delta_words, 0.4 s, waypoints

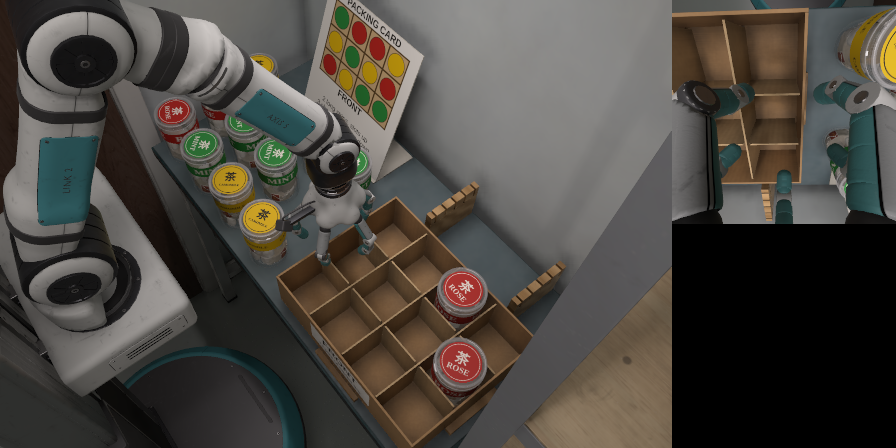R -21 967 572, 1 100 0, 32 0 95, 99, tips 0 -58 147, 55 -18 147, 34 47 147, -34 47 147, -54 -17 146. Base. Camera 1155, -2 85 52, 100 2 0

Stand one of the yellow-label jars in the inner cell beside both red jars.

R left 136 down 17 away 58 cw 1 open 1i500500500m501501500r500501500l500500500 B500500500
